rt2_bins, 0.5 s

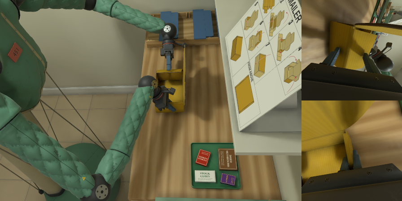R 697 -7 34, 49 -7 -87, -14 -99 0, 9. L 707 202 90, -13 -84 -53, -8 -52 85, 73. Base. Camera 649 -811 1161, -4 61 -79, 99 -8 -12

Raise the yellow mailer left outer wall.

0 128 128 128 128 128 128 255 129 127 128 148 120 133 108 128 128 128
